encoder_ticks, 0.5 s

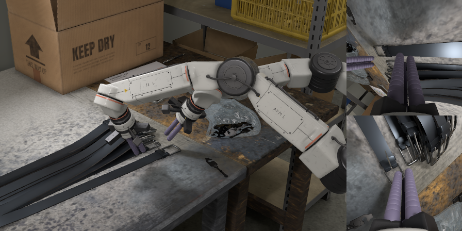R joints 103 -21 76 50 68 70 -59, 692 334 61, 48 25 -84, 76 36 54, 10. L joints 126 14 -34 61 72 -101 -13, 674 477 68, 0 -42 -91, 0 91 -42, 10. Torso joints 602. Camera -553 1342 1035, 68 -55 -49, -62 -78 2
3224,1809,2911,2615,2821,2850,1378,10,3479,2209,1665,2737,2862,894,1902,10,602

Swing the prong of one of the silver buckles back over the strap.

3165,1827,2950,2634,2789,2714,1490,9,3529,2235,1653,2737,2842,846,1924,10,602
